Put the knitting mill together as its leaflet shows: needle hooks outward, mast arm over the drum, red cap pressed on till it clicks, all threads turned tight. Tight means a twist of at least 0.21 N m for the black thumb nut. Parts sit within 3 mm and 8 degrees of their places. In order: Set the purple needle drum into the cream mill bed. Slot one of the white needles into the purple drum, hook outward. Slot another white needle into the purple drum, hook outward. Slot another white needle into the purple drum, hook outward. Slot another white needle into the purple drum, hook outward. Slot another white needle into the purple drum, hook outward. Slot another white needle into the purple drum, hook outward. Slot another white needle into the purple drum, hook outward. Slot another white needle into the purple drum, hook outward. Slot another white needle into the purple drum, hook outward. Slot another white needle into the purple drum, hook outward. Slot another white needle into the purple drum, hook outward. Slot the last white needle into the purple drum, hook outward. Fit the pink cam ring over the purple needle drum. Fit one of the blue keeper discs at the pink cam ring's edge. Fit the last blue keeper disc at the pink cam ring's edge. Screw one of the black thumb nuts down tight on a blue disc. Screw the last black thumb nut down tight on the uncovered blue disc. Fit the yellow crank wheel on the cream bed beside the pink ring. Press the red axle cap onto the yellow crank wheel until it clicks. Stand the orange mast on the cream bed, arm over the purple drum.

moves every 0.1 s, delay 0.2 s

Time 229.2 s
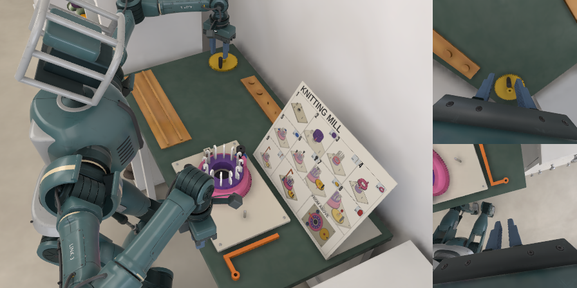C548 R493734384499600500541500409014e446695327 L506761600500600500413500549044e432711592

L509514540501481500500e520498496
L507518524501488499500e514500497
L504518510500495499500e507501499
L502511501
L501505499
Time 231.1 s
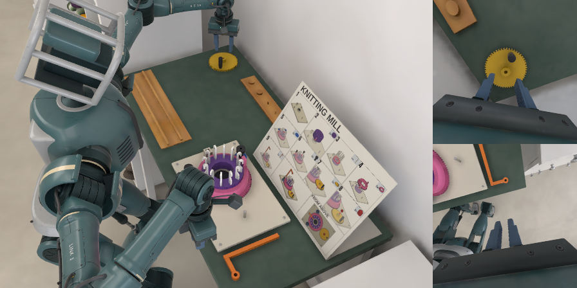C548 R493734384499600500541500409014e446696327 L510774617500600501403500523044e440711590

L500519499500501500500
L500511499
hold
hold
L500500501500500500460
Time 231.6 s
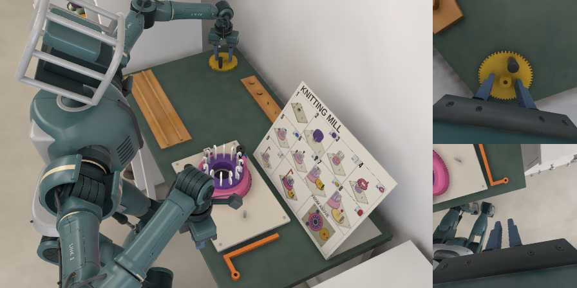C548 R493734384499600500541500409014e446696327 L510784617500600500403500525044e441713590

L500500501500500500460
L500500500500500500460
hold
hold
hold
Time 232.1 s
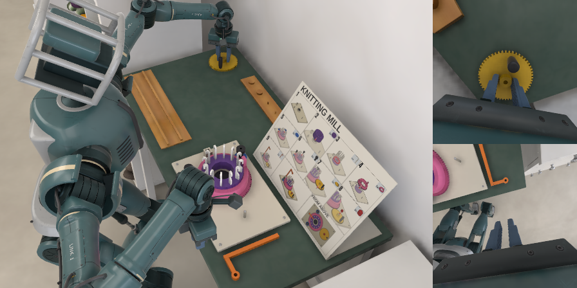C548 R493734384499600500541500409014e446696327 L510784617500600500403500525024e441713590

hold
hold
R500500500500503500500 L500488500
R500500500500505500500 L500476497
R500500500500504500500 L501468486500499500500
L502468471500497501500
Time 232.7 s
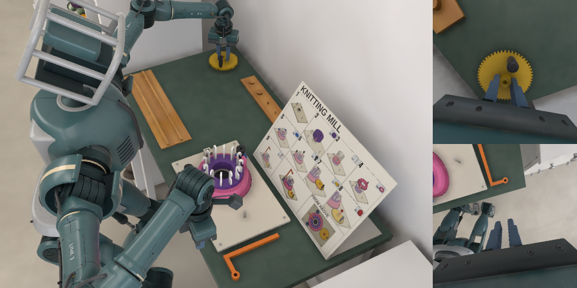C548 R493734384499600500538500408014e446696327 L510781617500600500403500525023e441713590

L503475457500495500500
L504484448500494500500
L504489444499494500500
L504490443499494501500
L504491443499494501500
